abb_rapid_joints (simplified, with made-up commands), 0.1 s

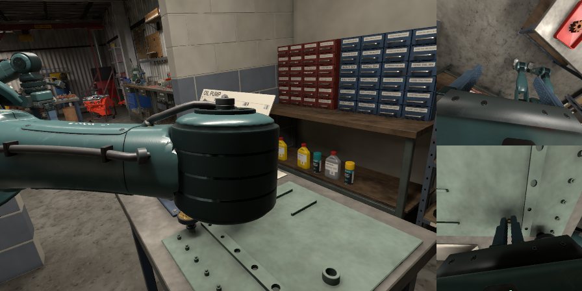R joints 80 71 -89 109 -96 82 -44, 415 -346 44, 0 1 -100, -99 14 0, 9. L joints 101 77 -79 125 104 -106 50, 337 319 214, 0 0 -100, 0 -100 0, 110. Torso joints 405. Base. Camera 11 -631 376, 75 57 -33, 58 -81 -10
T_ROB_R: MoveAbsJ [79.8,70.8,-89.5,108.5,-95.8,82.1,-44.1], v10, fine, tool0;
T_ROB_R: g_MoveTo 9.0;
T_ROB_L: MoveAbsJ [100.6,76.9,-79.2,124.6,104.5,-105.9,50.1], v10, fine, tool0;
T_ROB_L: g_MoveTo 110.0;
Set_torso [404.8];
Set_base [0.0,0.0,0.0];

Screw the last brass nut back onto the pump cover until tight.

T_ROB_R: MoveAbsJ [84.0,65.2,-90.3,110.6,-93.9,85.3,-64.7], v300, fine, tool0;
T_ROB_R: g_MoveTo 0.0;
T_ROB_L: MoveAbsJ [100.7,76.8,-79.1,124.5,104.6,-106.0,50.1], v10, fine, tool0;
Set_torso [403.6];
